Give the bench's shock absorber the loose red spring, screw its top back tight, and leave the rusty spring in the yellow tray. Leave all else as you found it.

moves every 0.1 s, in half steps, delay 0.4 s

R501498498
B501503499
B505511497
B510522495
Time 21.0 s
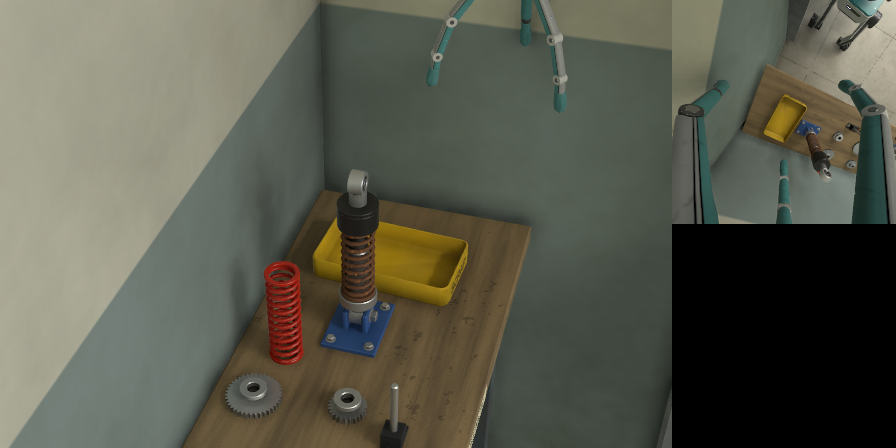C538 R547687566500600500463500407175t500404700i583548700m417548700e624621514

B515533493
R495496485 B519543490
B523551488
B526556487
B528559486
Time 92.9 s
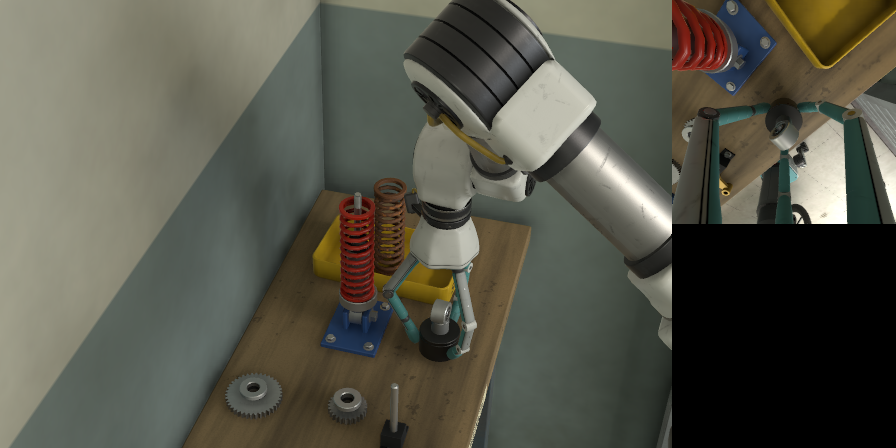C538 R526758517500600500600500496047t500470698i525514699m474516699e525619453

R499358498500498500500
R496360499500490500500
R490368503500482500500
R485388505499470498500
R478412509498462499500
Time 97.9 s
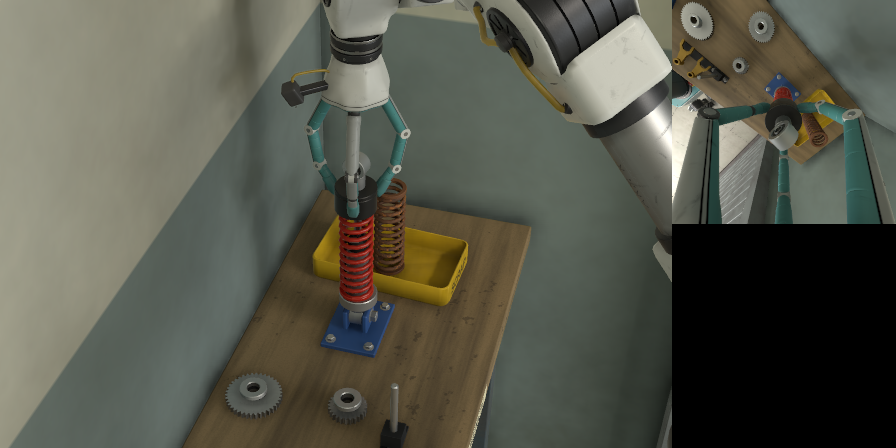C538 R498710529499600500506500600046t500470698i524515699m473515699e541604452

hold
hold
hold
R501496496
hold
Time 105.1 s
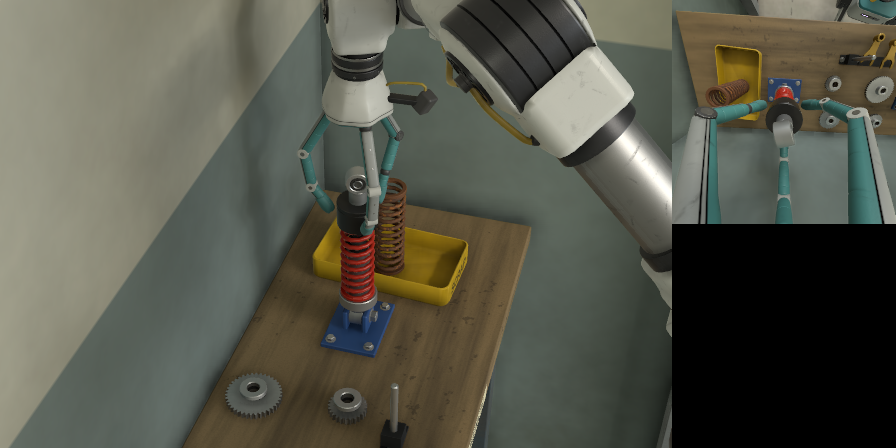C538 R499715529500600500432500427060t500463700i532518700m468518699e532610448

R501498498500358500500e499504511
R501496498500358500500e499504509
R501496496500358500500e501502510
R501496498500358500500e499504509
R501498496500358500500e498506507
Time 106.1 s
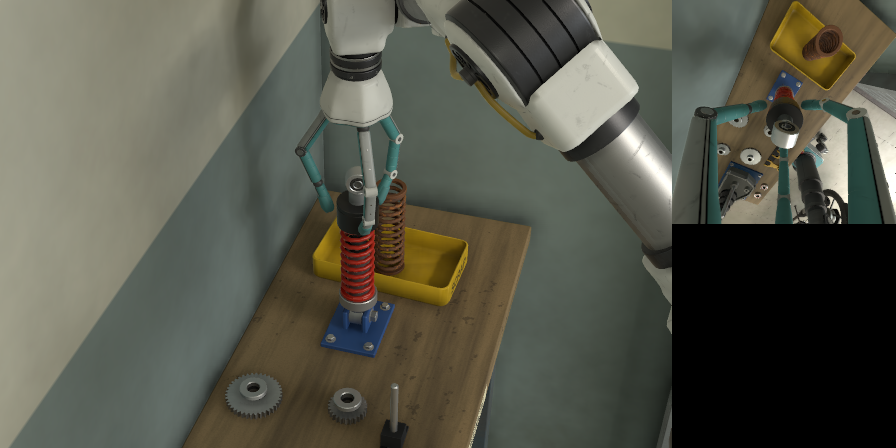C538 R499715529500600500599500483060t500463700i531518700m468518699e533609449

R501498498500358500500
R501498498500364500500
R501496498500378500500e542482542
R501496498500408500500t500505500i495497500m504498501
R499496496500446500500
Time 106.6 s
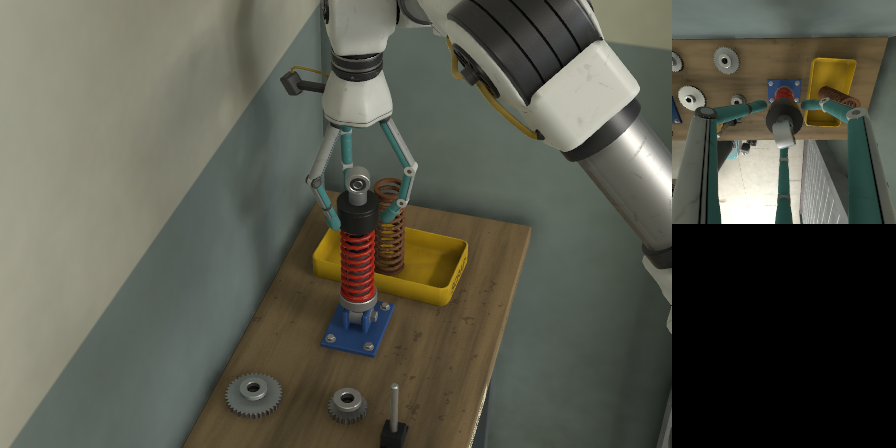C538 R499715529500600500566500575060t500463700i531518700m468518699e533609449

R501498496500478500500t500506500i495497500m504498500
Rt500501500i495497500m505497500
R501496498500518500500t500505498i494496498m507496498
R501498498500550500500t500516496i481488494m520489494
R501498496500586500500t500526492i468482488m531482488
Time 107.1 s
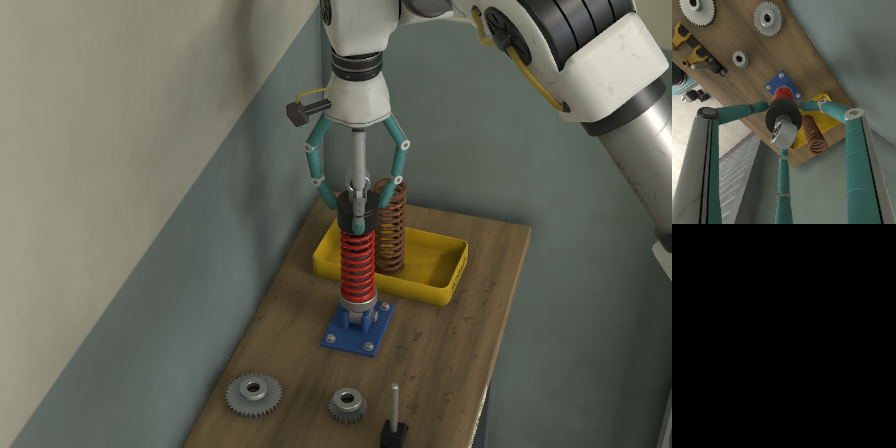C538 R499715529500600500493500600053t500467700i528516700m471516700e541605455

R501496496500614500500t500529491i464481485m534479486
R499496496500632500500
R499496498500640500500t500527492i464479486
R501496498502642499500
R501496496502642499500
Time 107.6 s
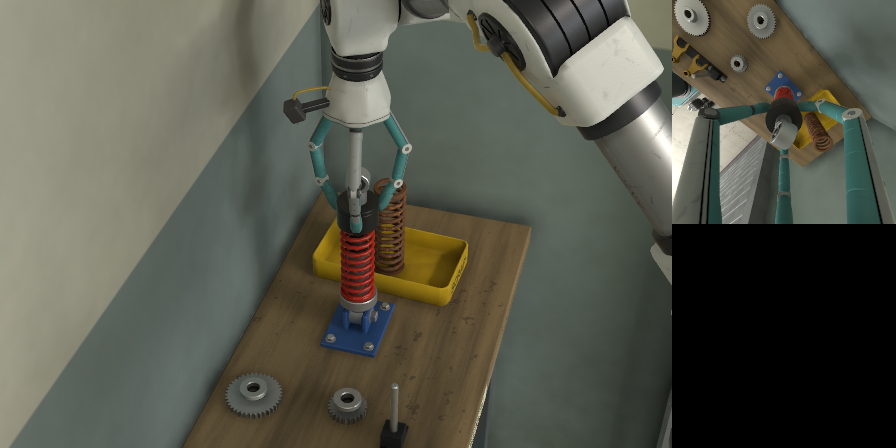C538 R499715529500600500506500600048t500469699i526514699m474516699e538606453

R501496496502642499500
R501496496500644500500
R501496498500644500500
R501496496500644500500
R501496496500644500500e475532495
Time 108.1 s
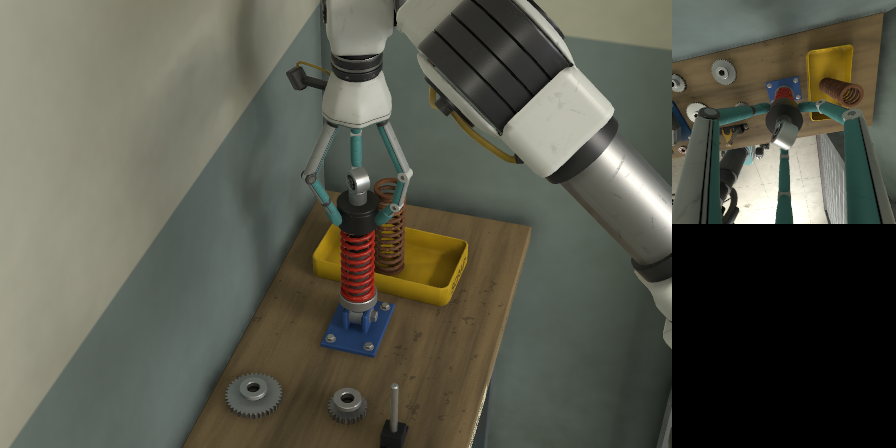C538 R499715529500600500590500544047t500471698i526515699m475516699e526614444

R501496496500642500500e485522498
R501496496500642500500i464480486m532478487e498506507
R501496496500644500500e499504509
R501496496500644500500e499504509
R501496496500644500500e501502510
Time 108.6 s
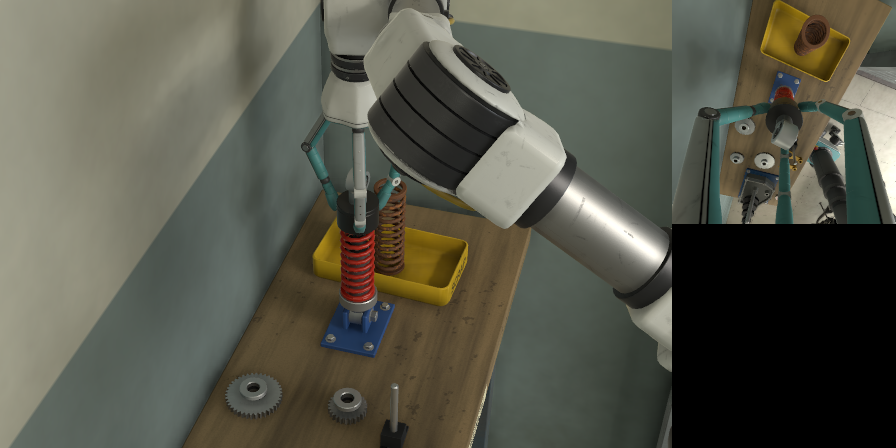C538 R499715529500600500584500445047t500471698i526515699m475516699e517624439

R499496496500644500500e498506507
R499496496500644500500e501502510
R499496496500644500500e499504509
R499496496500642500500e499504509
R499496496500642500500e501502510
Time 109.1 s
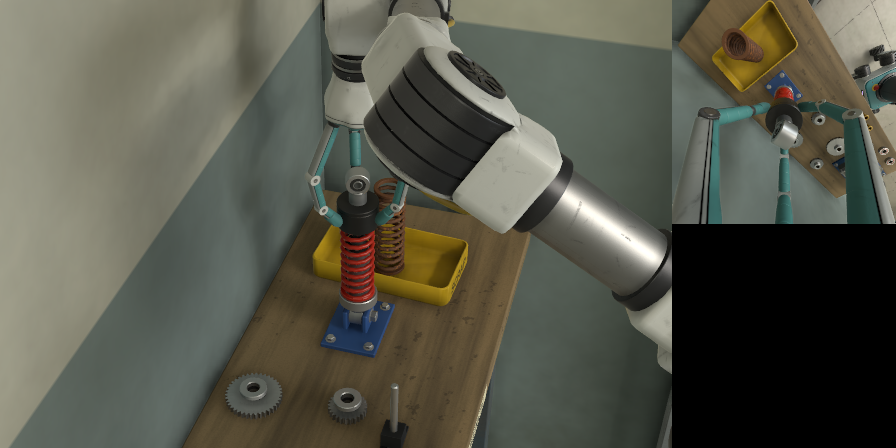C538 R499716529500600500496500400047t500470698i526515699m475515699e517624439

R499496496500644500500e496508507
R499496496500644500500e496508507
R499496496500644500500e494510508
R499496496500644500500e499504509
R499496496500644500500e499504511
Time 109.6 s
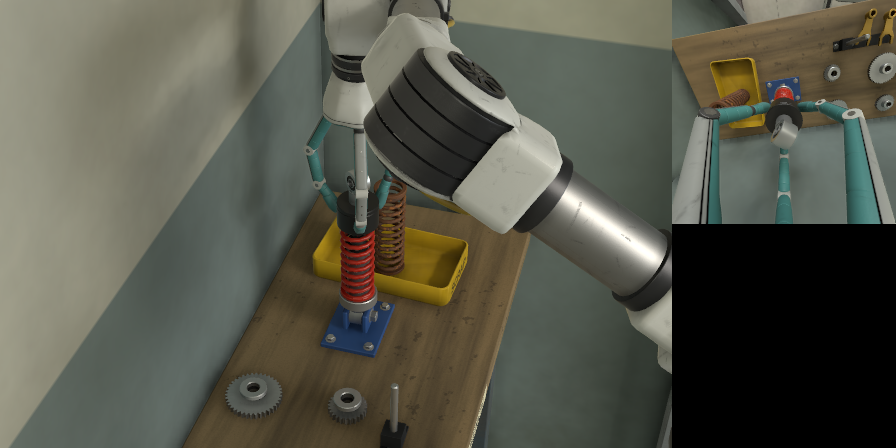C538 R499716529500600500412500452047t500470698i526515699m474515699e517624439

R499496496500636500500t500514497i482489495m517489495e501502510
R499496496500622500500t500499500i500499500m501500500
R499496498500592500500i501500500m499500500e491516505
R501496498500556500500t500499500i501501500m499500500
Rt500499500i502502500m499500500
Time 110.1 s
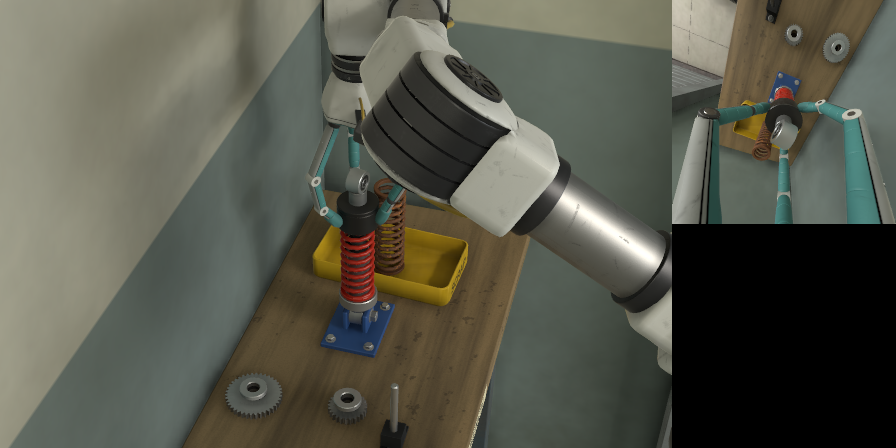C538 R499716529500600500409500542046t500470698i525515699m474515699e516625439

R503498497t500498500m499500500
Rt500496500i503502500m497501500
Rt500498500
R501498498502494499500i503502500
R501496498502468499500i502501500
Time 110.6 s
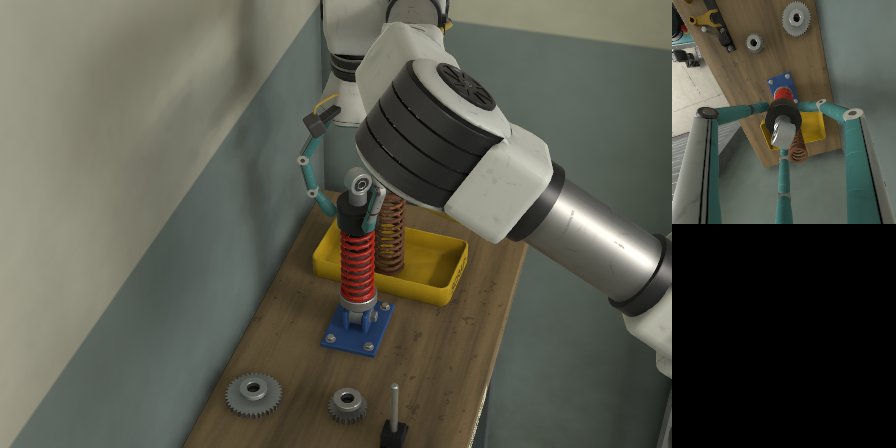C538 R499715529500600500459500591052t500467699i527516700m471517700e515627438

R501496496500434500500t500499501e515482514
R501496498500400500500
R501496498500376500500e534460529
R501498498500364500500
R501496498500358500500
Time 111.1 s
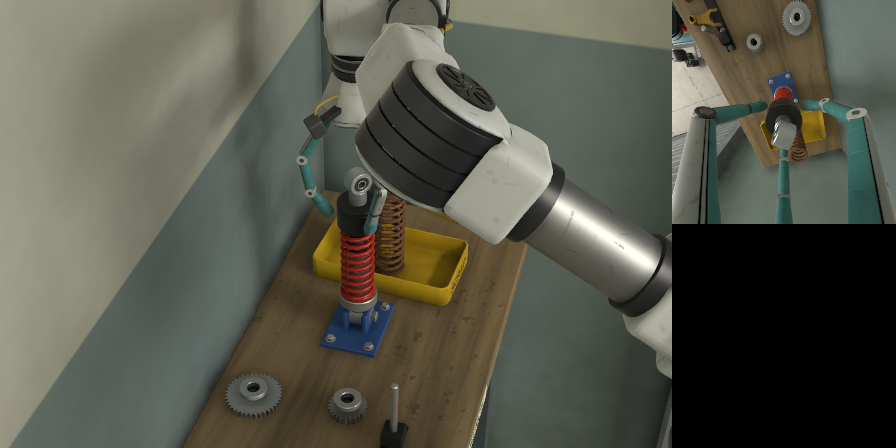C538 R499716529500600500456500590059t500465699i531518699m469518700e515627438

R501498498500356500500e542460535
R501496498500356500500
R501496498500356500500e553458542
R501496498500356500500
R501496498501358502500e538476535
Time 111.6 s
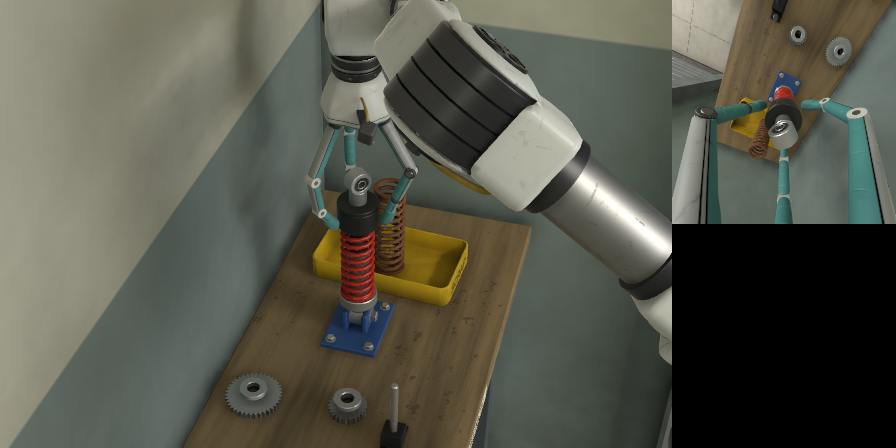C538 R499716529500600500403500526060t500464700i531519699m469518700e522619442

R501496498500358500500e517492520
R501496496500358500500e503500511
R498498494500356500500e496506507
R501498496500356500500e499504511
R501498498500356500500e499506509
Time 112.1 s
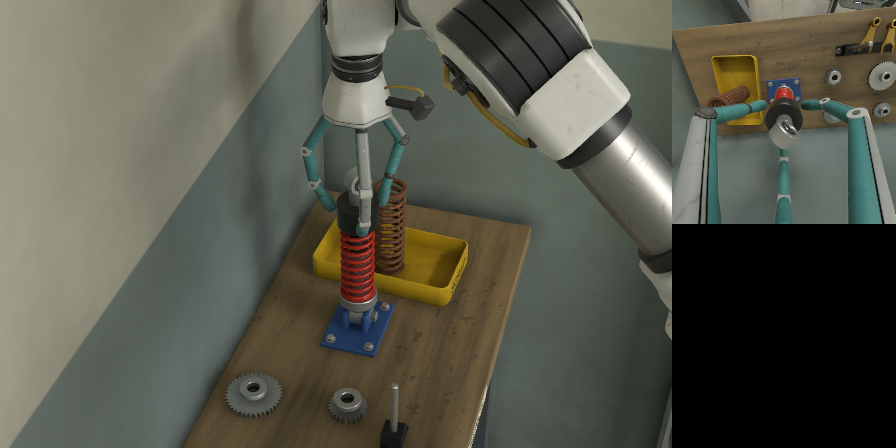C538 R499716529500600500429500430060t500464700i531519699m469518700e532610448

R501498498500356500500e500504508
R501496498500356500500e498504507
R501496498500356500500e497504505
R501496498501356502500e498504507
R501498496500356500500e495506506
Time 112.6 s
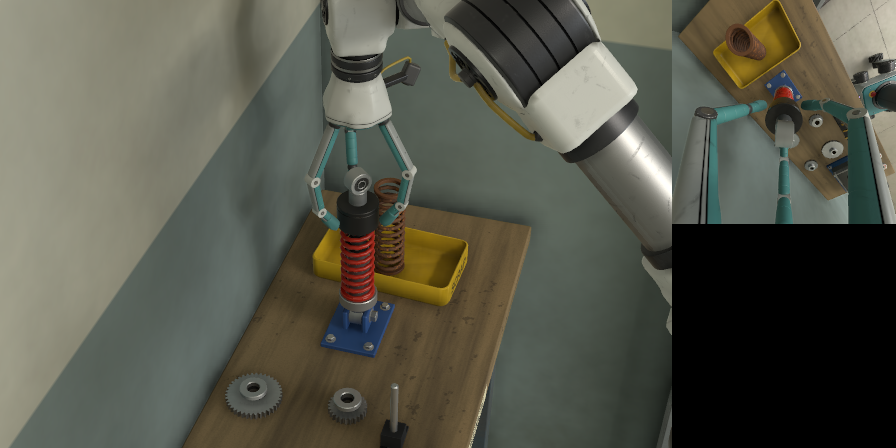C538 R499716529500600500514500401060t500464700i531519699m469518700e533609449

R501498496500358500500e500504508
R501498496500358500500e499504509
R501496498500356500500e499504511
R501496498500356500500e499504509
R501496498500356500500e496506507
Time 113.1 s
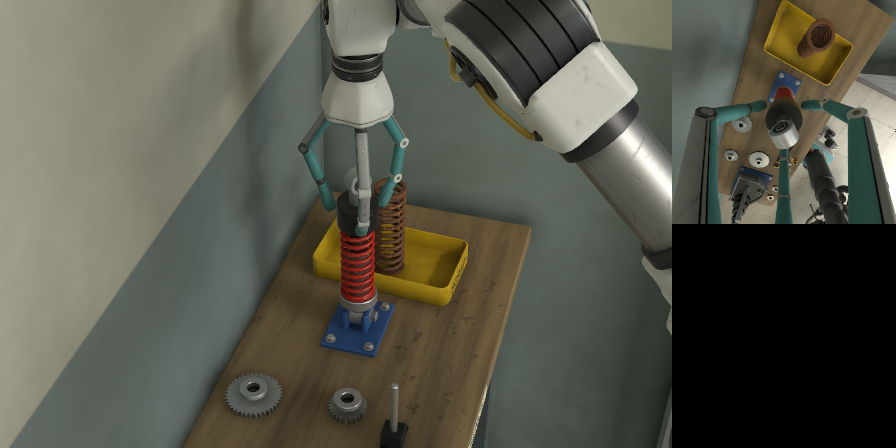C538 R499715529500600500596500471060t500464700i531519699m469518700e533609449

R501498498500356500500e510498518
R501498498500358500500
R501498498500370500500
R501496498501390502500t500503500i498498500m503499500
R501496498501428502500t500506500i496497500m504497500
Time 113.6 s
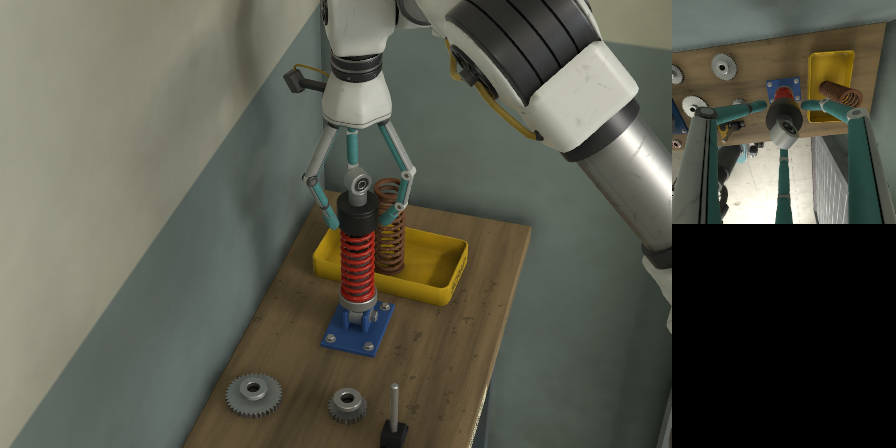C538 R499715529500600500574500568060t500464700i531519699m469518700e533609449

Rm504497500
Rt500506500i496498500m504497500
R499496498500504500500t500501500i496498500m501500500
R499496498500532500500t500506498i494496498m507496498
R501498498500566500500t500517495i481489494m521488494
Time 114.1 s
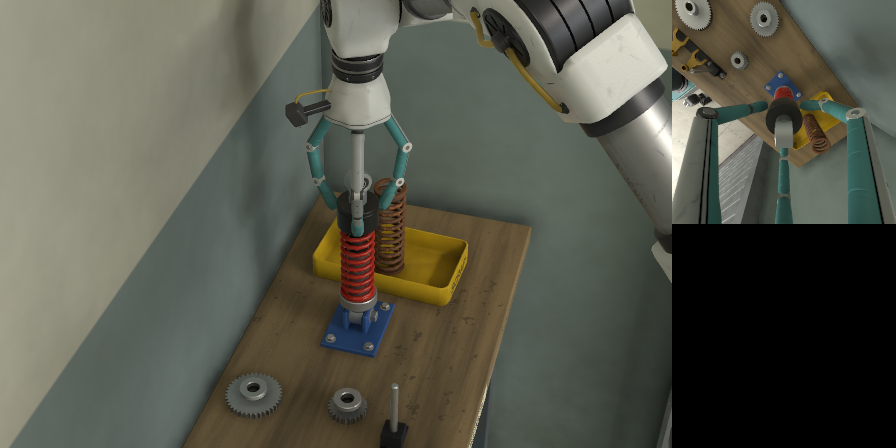C538 R499716529500600500500500600057t500465700i530518699m470517700e541605455

R501498496500602500500t500527492i469483489m532481488
R501496496500624500500t500529491i465482487m535479486
R501496498500636500500m534477486
R501496498500642500500m533477486
R501496498500644500500m533476486
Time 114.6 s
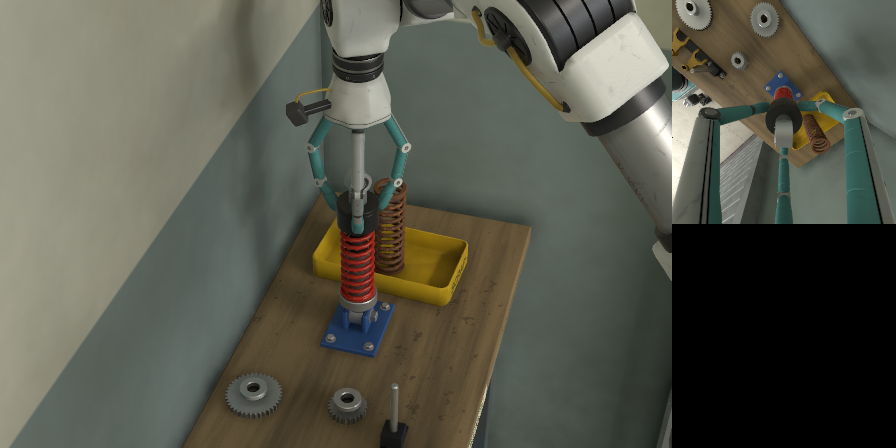C538 R499715529500600500500500600049t500469700i527514699m473516699e539606454

R501496498500644500500
R501496498500642500500
R501496496500642500500
R501496496500642500500
R501496496500644500500e463546488
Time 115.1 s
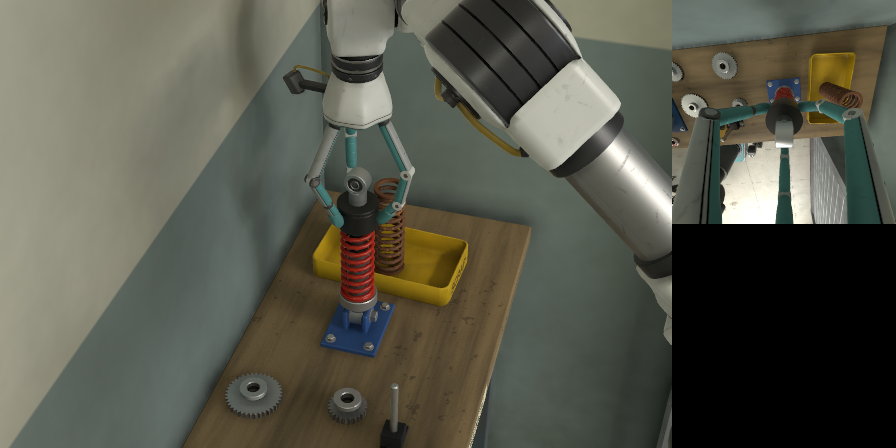C538 R499716529500600500579500562047t500471699i526514699m475516699e528613445

R501496496500644500500e479528500
R501496496500644500500i465483487m533476486e491514505
R501496496500644500500e494510508
R501496496500644500500e499504509
R501496496500644500500e498506507
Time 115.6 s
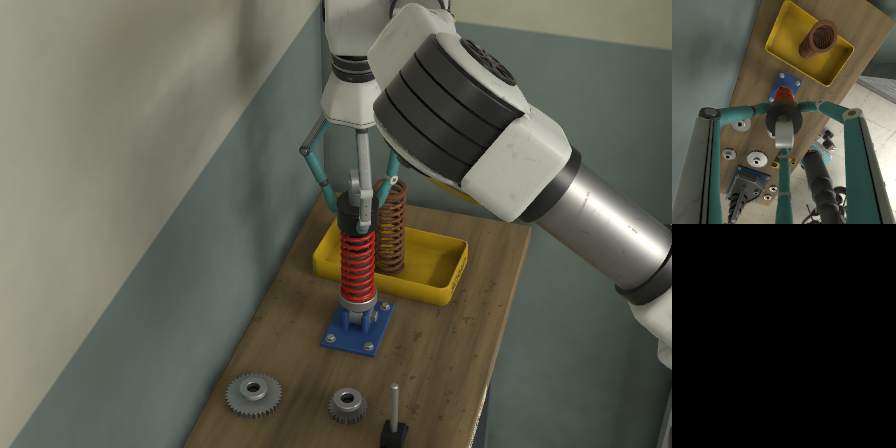C538 R499716529500600500593500464047t500471699i526515699m474516699e518623440

R501496496502642499500e499504509
R501496496500642500500e500502508
R499496496500644500500e495508506
R499496496500644500500e496508507
R499496496500644500500e494512506
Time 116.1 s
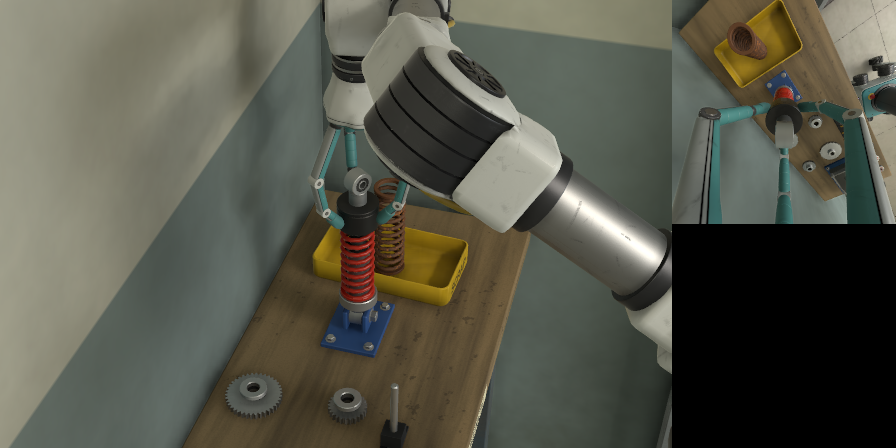C538 R499716529500600500506500400047t500471699i525515699m474515699e517624439

R499496496500644500500m533475486e499504509
R499496498500644500500e499504511
R499496498500644500500e500502508
R499498498500644500500e501502510
R499496498500644500500e496508507
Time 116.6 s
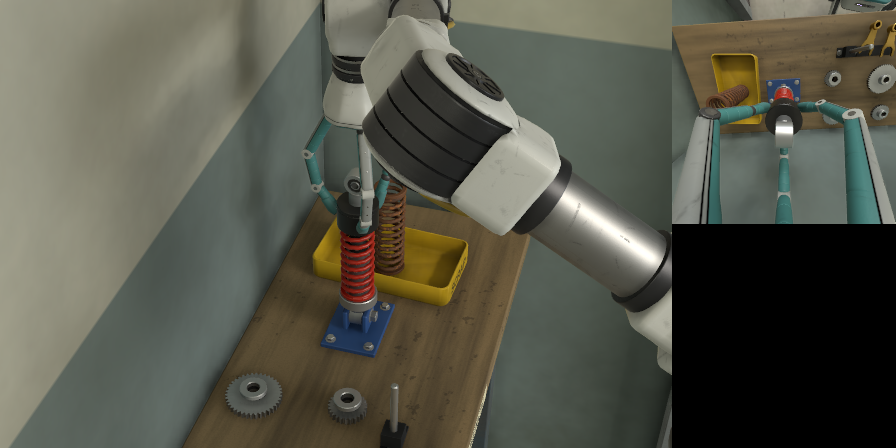C538 R499716529500600500417500444046t500471699i525515699m474515699e516625439

R501496498500642500500t500521494i475487491m526482490e486522502
R501496498500630500500t500507499i491495498m509494498
R501498498500610500500t500499500i501500500m500501500e480532502
R501498498500574500500t500499500i501501500m499500500
Rt500499500i501501500m499500500
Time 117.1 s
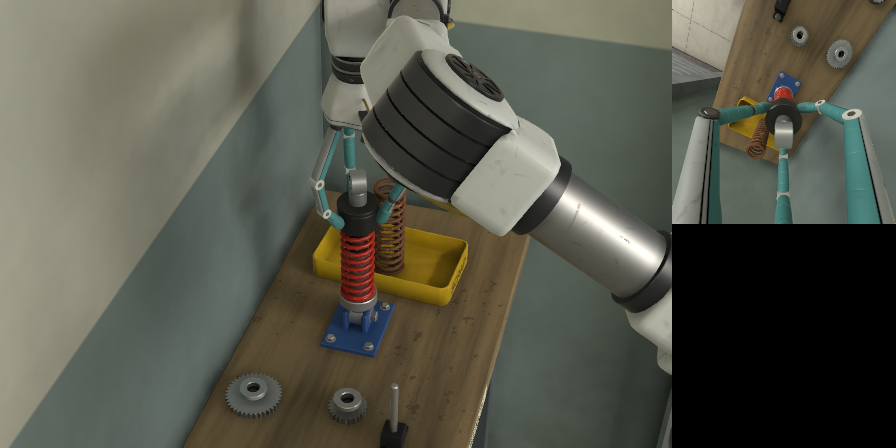C538 R499716529500600500409500542046t500470699i525515699m473514699e516625439

Rt500498500i501501500m498500500
Rt500496500i504503500m497502500
Rt500496500i505503500
Ri503502500
R501496498500482500500
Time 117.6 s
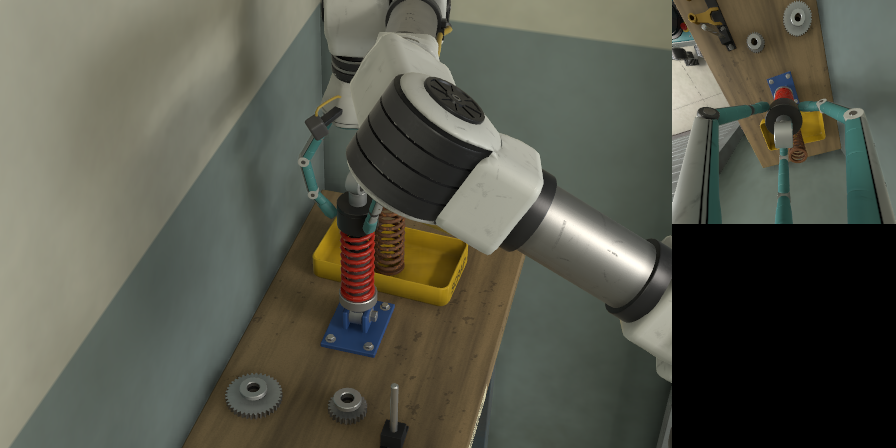C538 R499716529500600500458500591052t500468699i527516699m471516700e513630438

R501496498500452500500e510488512
R501496498500416500500m500501500e532458522
R501496498500386500500e544444528
R501496498500370500500e550440535
R501496496500360500500
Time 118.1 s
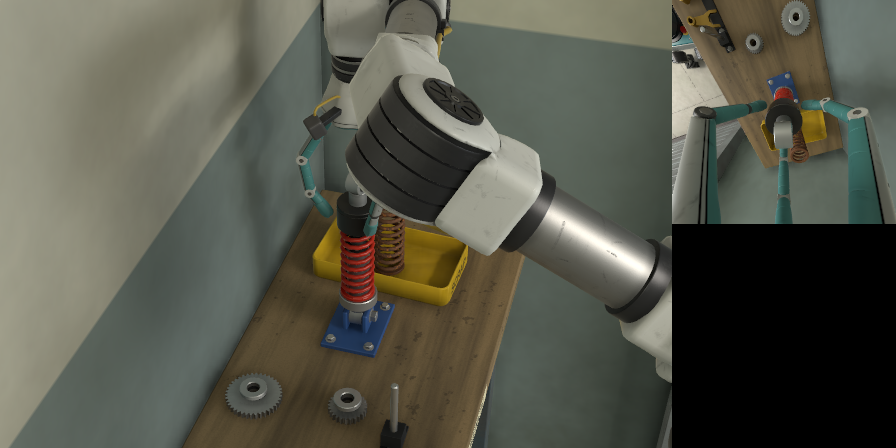C538 R499716529500600500459500591060t500464699i532519699m468518699e513630438

R501496496500358500500
R501496496500356500500
R501496498500358500500
R501496498500356500500
R501496498501356502500
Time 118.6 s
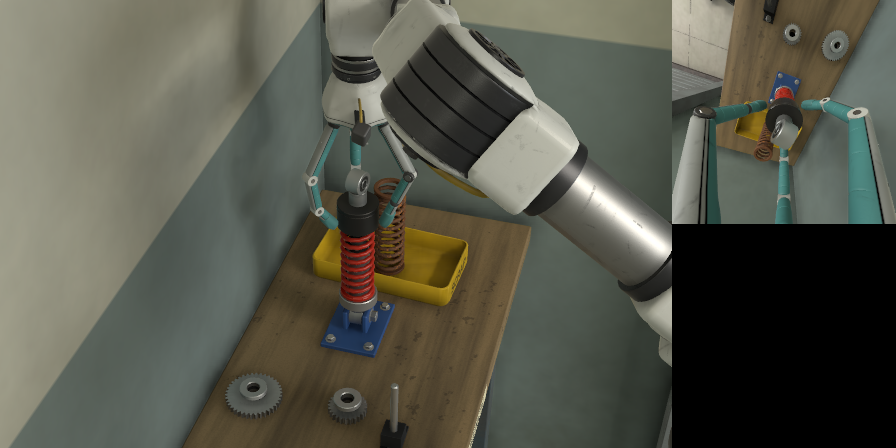C538 R499716529500600500411500545060t500464699i532519699m469518699e521619442

R501496498501356502500e535476531
R501496498500358500500e524486524
R501496496500358500500e508498514
R499498496500356500500e501504510
R501498496500356500500e498506507
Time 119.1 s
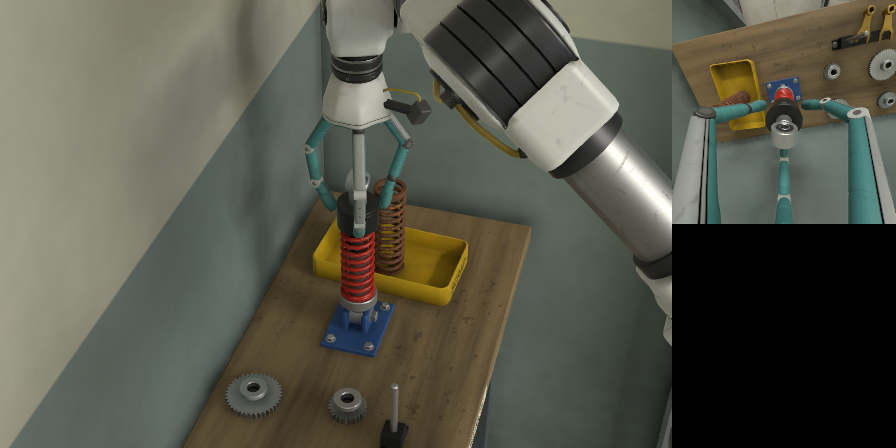C538 R499716529500600500416500446060t500464699i532519699m469518699e530611447

R501496498500356500500e495506506
R501496498500358500500e498504507
R501496498500356500500e496506507
R501498496500356500500e501502510
R501498498501356502500e499504509
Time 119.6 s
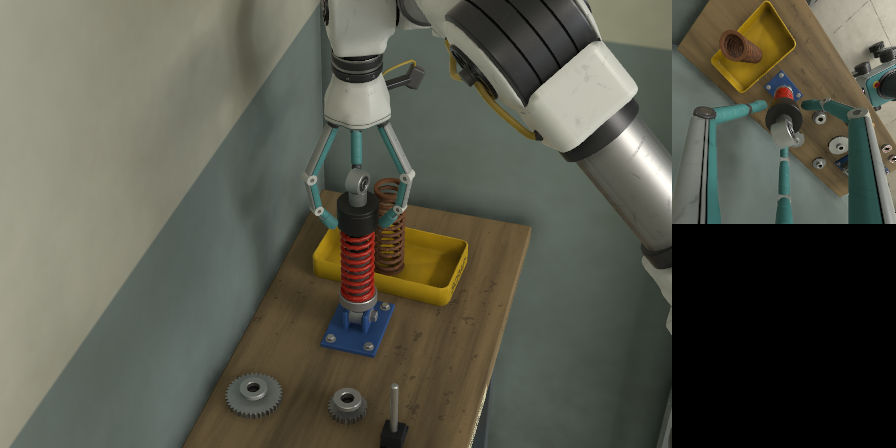C538 R499716529500600500514500401060t500464699i532519699m469518699e533609449

R501496498501356502500e498504507
R501496498501358502500e498506507
R501498496500356500500e495506506
R501498496500356500500e499504509
R501496498500356500500e496506507
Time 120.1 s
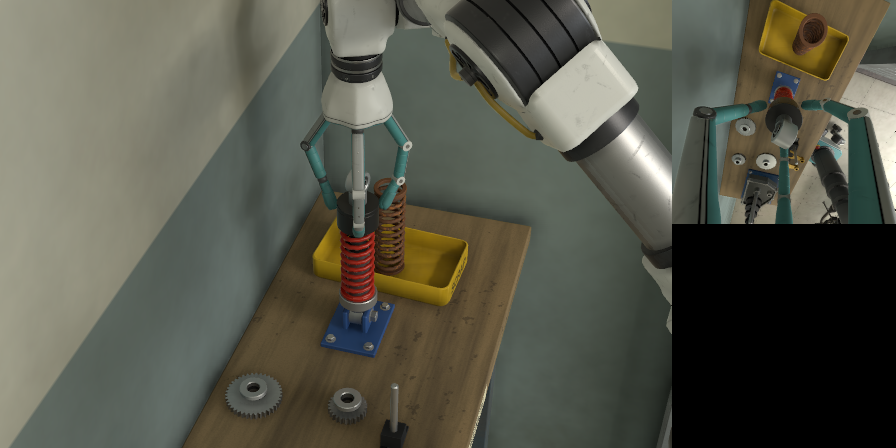C538 R499716529500600500588500452060t500464699i532519699m469518699e533609449

R501498498500356500500e504502513
R501498498500356500500
R501498498500364500500
R501494498501378502500
R501496498501408502500t500504500i496497500m504497500
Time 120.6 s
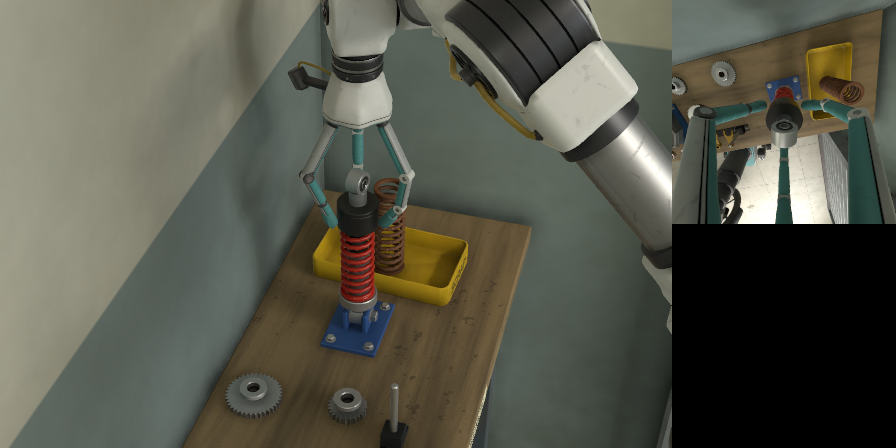C538 R499716529500600500580500560060t500464699i532519699m469518699e533609449

R499496498500446500500
Rt500504500m504497500
R499496496500496500500t500504500i496498500m503498500
R501496496500518500500i495497499m505497499
R501496496500546500500t500503499i494497499m507497498
